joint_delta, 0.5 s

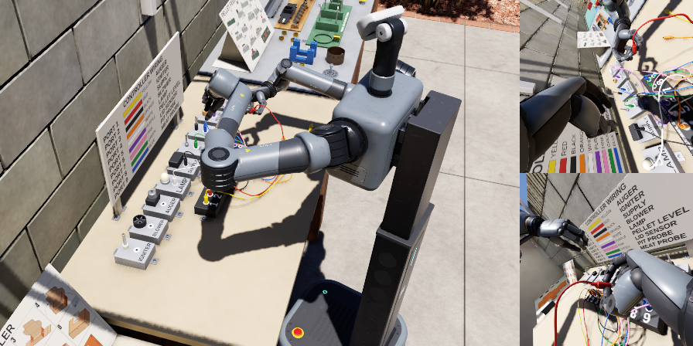R joints 16 36 -11 97 112 -68 5, 520 -88 196, -47 84 -28, 85 51 10, 0, tips 16 34 107, 25 56 109, 6 45 63, -14 43 57. L joints 66 70 -62 127 61 -55 7, 569 85 284, 36 18 -92, -44 90 1, 25, tips 16 -26 124, 25 -68 124, 6 -67 125, -13 -40 67. Torso joints 744. Base. Camera -343 1288 1361, 38 -64 -66, -85 -53 3

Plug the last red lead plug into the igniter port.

R607335475324569461437500t503509496i499490494m500500500r500500501 L565351435541265286705501t500500500i500500500m500499499r500500500 B500500500
